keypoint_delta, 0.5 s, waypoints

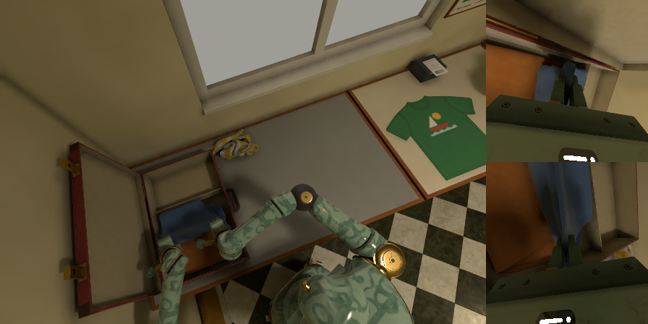R -198 977 151, -47 78 40, -29 -57 77, 8. L -386 972 90, -51 76 40, -28 -58 76, 10. Base. Camera 1110, -7 91 41, 100 7 0

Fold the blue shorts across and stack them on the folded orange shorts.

R506510488499497503501503497 L504510489501503494499497502 B500500500
